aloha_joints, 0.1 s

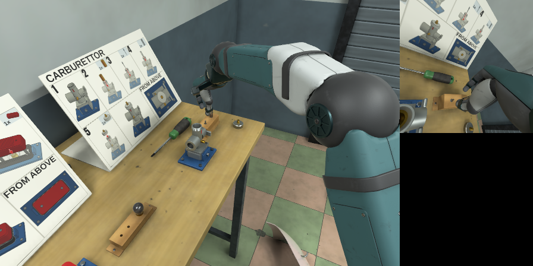R joints -6 33 73 35 -8, 743 80 100, 5 -8 -100, 98 21 3, 13, tips 16 27 124, 15 68 126, 6 43 73. Torso joints 469. Base. Camera 50 264 549, 77 -19 -60, -24 -97 -1
[-0.102, 0.574, 1.276, 0.607, -0.140, 0.14, 0.016, 0.027, 0.124, 0.015, 0.068, 0.126, 0.006, 0.043, 0.073, 0.469, 0.000, 0.000, 0.000]

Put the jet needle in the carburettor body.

[-0.098, 0.588, 1.302, 0.556, -0.140, 0.14, 0.016, 0.027, 0.124, 0.015, 0.067, 0.125, 0.006, 0.043, 0.074, 0.469, 0.000, 0.000, 0.000]
